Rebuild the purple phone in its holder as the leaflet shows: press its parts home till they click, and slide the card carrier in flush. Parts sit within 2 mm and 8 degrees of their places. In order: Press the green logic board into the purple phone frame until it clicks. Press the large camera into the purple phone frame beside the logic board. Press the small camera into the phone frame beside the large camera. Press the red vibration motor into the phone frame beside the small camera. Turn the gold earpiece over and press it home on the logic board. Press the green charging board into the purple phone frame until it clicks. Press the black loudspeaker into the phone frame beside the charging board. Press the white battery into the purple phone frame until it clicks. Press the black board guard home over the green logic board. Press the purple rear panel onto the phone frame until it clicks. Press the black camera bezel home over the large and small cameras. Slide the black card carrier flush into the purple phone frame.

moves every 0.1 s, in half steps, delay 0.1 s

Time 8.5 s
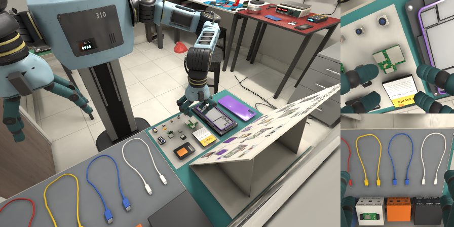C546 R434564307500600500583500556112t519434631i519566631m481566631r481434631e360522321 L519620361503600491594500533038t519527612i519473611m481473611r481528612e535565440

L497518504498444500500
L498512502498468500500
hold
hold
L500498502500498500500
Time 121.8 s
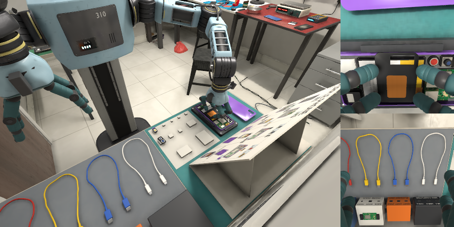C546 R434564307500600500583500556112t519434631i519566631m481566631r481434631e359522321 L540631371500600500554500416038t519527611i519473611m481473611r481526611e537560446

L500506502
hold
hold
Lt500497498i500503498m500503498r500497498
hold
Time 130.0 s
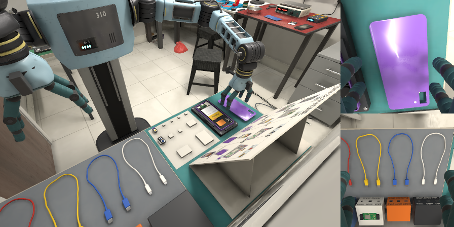C546 R434564307500600500583500556112t519434631i519566631m481566631r481434631e359522321 L565625384500600500586500551086t519551631i519449631m481449631r481551631e537557455

hold
hold
hold
L500508502500498500500
L501518504500496500500
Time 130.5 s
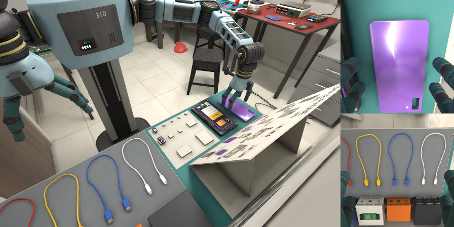C546 R434564307500600500583500556112t519434631i519566631m481566631r481434631e359522321 L565626385500600500583500556086t519551631i519449631m481449631r481551631e537558455

L501524506
L501524506500496500500
L499520506500496500500
L499514504
hold
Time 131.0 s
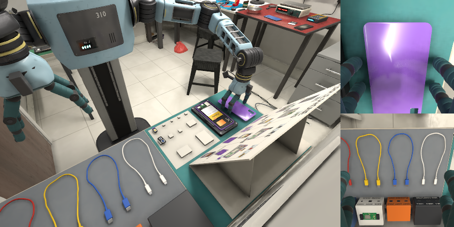C546 R434564307500600500583500556112t519434631i519566631m481566631r481434631e359522321 L566631386500600500581500558086t519551631i519449631m481449631r481551631e537559455

hold
hold
Lt500495500i500505500m500504500r500495500
hold
Lt500495500i500505500m500504500r500495500
Lt500496499i500504499m500504499r500495499
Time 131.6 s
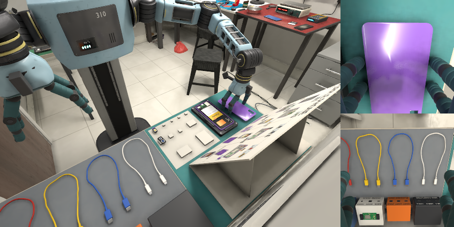C546 R434564307500600500583500556112t519434631i519566631m481566631r481434631e359522321 L566631386500600500581500558076t519546631i519454631m481453631r481547631e537559455

Lt500499500i500502500m500501500r500498500
Lt500495500i500508500m500507500r500492500
Lt500491500i500514500m500513500r500487500
Li500514500
Lt500493500i500512500m500510500r500490500
Lt500495500i500510500m500508500r500492500
Li500508500m500507500r500493500
Lt500496500i500507500m500506500r500494500
Lm500505500r500495500
L498496500t500497500i500506500r500496500
L498488502m500504500
L498482502
L498476502i500505500
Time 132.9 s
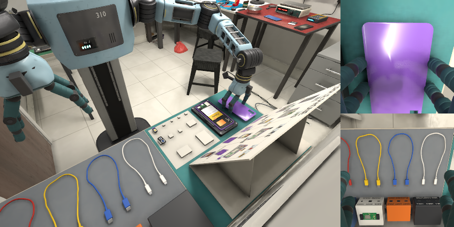C546 R434564307500600500583500556112t519434631i519566631m481566631r481434631e359522321 L566630385500600500581500558072t519544631i519456631m481455631r481544631e537559455

L490474496
L478470488
L456472474500502500500
L432476460500504500500
L419484452
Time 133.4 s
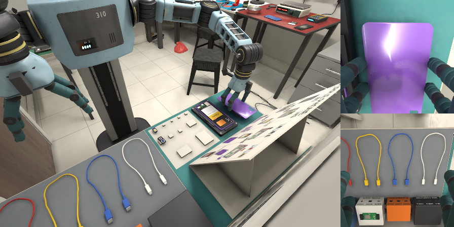C546 R434564307500600500583500556112t519434631i519566631m481566631r481434631e359522321 L562625383500600500581500558072t519544631i519455631m481455631r481544631e537558454

L419492452500504500500
L432500460
L450506473
L468506484
L485504493
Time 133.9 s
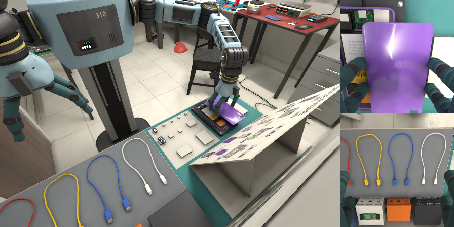C546 R434564307500600500583500556112t519434631i519566631m481566631r481434631e359522321 L547624374500600500583500556072t519544631i519455631m481455631r481544631e537559449

L494500497500502500500
L498500500
hold
hold
hold
hold
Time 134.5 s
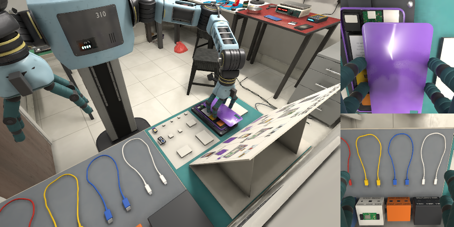C546 R434564307500600500583500556112t519434631i519566631m481566631r481434631e359522321 L546625373500600500583500556072t519544631i519455631m481455631r481544631e537559449

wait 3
L490498496
L481500491
L469502481e499500480
L463506478e498502473
L469508481e499500480
L481510491
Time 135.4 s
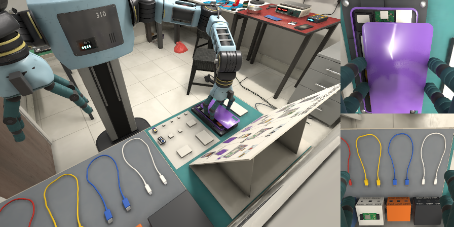C546 R434564307500600500583500556112t519434631i519566631m481566631r481434631e359521321 L542626370500600500583500556072t519544631i519455631m481455631r481544631e537560446

L490510496
L496508499t500498500i500504500m500503500r500497500
Lt500499500i500501500m500501500r500499500
Lt500501500i500499500m500499500r500501500
Lt500503500i500497500m500497500r500503500
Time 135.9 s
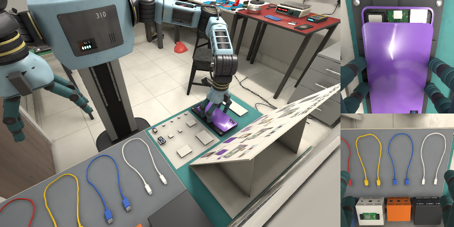C546 R434564307500600500583500556112t519434631i519566631m481566631r481434631e360522321 L540627369500600500583500556073t519544631i519455631m481455631r481545631e537560445

Lt500504500i500495500m500495500r500504500
Li500496500
Lt500503500r500503500
Li500498500m500498500r500503500
Lm500498500
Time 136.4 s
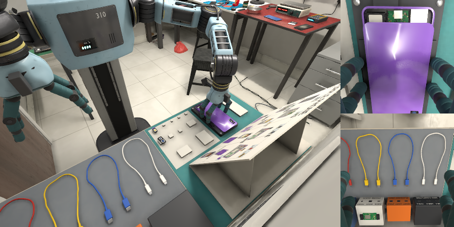C546 R434564307500600500583500556112t519434631i519566631m481566631r481434631e360522321 L540628369500600500583500556083t519550631i519450631m481450631r481550631e537560445

Lm500499500
Lt500500501
hold
Li500500501m500501500
hold
Lt500498500i500505501m500505501r500495501
L500492502t500494500i500512500m500510501r500489501
L500478502
L500470502t500494500m500510500
L498470502t500503500i500494500m500495500r500506500
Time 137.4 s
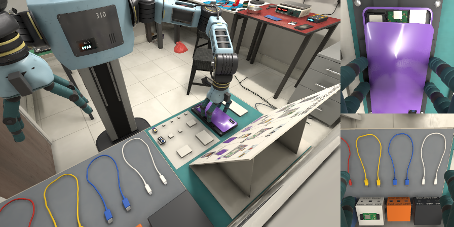C546 R434564307500600500583500556112t519434631i519566631m481566631r481434631e359522321 L540625369500600500583500556069t519544631i519459631m481458632r481541632e537559445

L498480502
L498488500m500493499r500507499
Lm500497499r500503499
hold
hold
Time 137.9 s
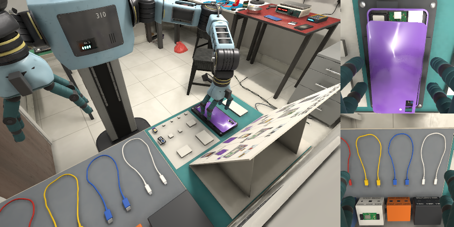C546 R434564307500600500583500556112t519434631i519566631m481566631r481434631e359522321 L540623369500600500583500556081t519548631i519451631m481451631r481549631e537558445

Lt500493495i500509493m500510492r500490492
Lt500489488i500511489m500513487r500487488
Lt500484484i500515485m500516484r500483484
Lt500493497i500505500m500504500r500496500
Lt500497500i500507498m500506499r500494499
Lt500500498i500501498m500500499r500501499
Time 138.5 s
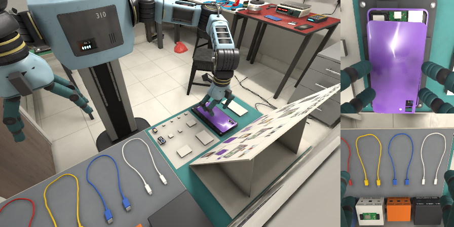C546 R434564307500600500583500556112t519434631i519566631m481566631r481434631e359522321 L540622369500600500583500556053t519534620i519464622m481465621r481534621e537558445

Lt500498496i500503496m500504496r500496496
Lt500496497i500506497m500507496r500493496
Lt500497496i500503494m500502495r500498495
Lt500500499i500500499m500499499r500501499
Lt500500497i500500496m500498497r500502497
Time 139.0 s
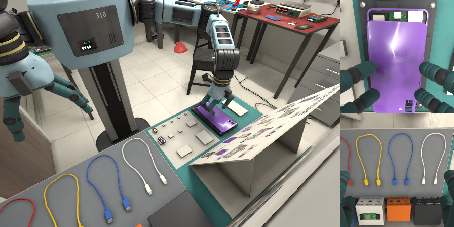C546 R434564307500600500583500556112t519434631i519566631m481566631r481434631e359522321 L540622369500600500583500556044t519530616i519470617m481471616r481529616e537558445

Lt500499499i500501499m500502498r500498498
L498504502t500501500i500498500m500499500r500502500
L498516502t500500499i500500499m500500499r500500499
L498526502m500499500
L500532502t500499499
